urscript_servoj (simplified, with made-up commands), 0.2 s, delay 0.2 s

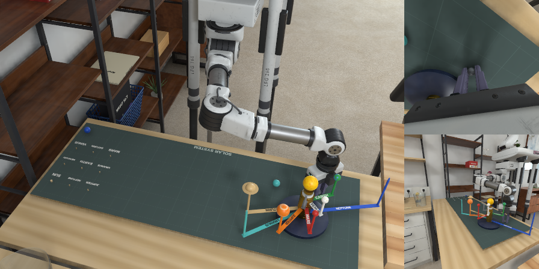R joints -5 89 -100 97 -92 81 -121, 555 419 22, 0 0 -100, -68 73 0, 17. Torso joints 637. Base. Camera 1542 305 1086, -72 -21 -66, -29 96 0
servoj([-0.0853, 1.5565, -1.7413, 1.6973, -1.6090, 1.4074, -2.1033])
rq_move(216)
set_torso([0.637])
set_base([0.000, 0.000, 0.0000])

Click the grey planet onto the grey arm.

servoj([-0.0777, 1.6037, -1.6928, 1.7136, -1.5579, 1.4491, -2.1021])
rq_move(254)
